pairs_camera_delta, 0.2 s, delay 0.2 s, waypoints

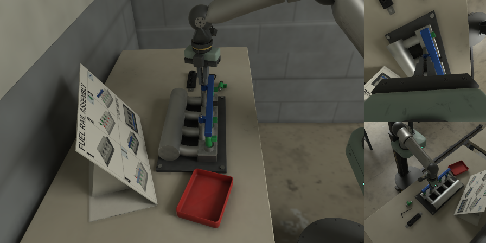R 74 -142 1080, 8 77 63, 92 19 -34, 8. Camera 729, -8 -77 -63

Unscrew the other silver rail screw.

position x=+0 y=+1 z=+1 rotation rx=-4.1 ry=-41.9 rz=-34.3 grip=-8
